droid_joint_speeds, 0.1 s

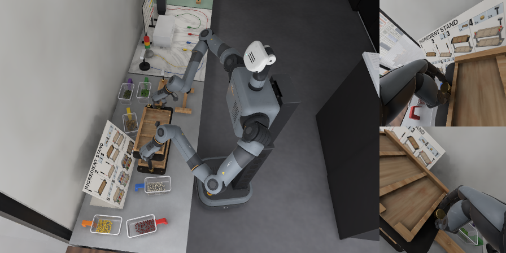R joints 38 81 -67 132 26 -60 83, 508 -219 222, 1 0 -100, 100 -4 1, 13, tips 17 26 124, 25 67 125, 6 44 75, -13 40 67. L joints 37 38 -53 108 15 -93 84, 584 117 219, 0 0 -100, -92 -40 0, 12, tips 17 -25 123, 25 -65 126, 6 -44 75, -13 -40 67. Torso joints 792. Base. Camera 488 742 1462, -10 -54 -84, -99 12 5

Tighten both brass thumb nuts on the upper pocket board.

[-0.03, 0.00, -0.01, 0.00, -0.04, 0.01, 0.02, 1.00, 0.019, 0.141, -0.059, -0.010, -0.131, -0.061, 0.000, 0.000, -0.010, 0.000, 0.000, -0.010, -0.01, 0.00, 0.00, 0.01, 0.00, 0.00, 0.00, 1.00, 0.021, -0.113, -0.076, -0.001, 0.112, -0.092, 0.000, 0.000, 0.000, 0.000, 0.000, 0.000, 0.000, 0.000, 0.000, 0.00]
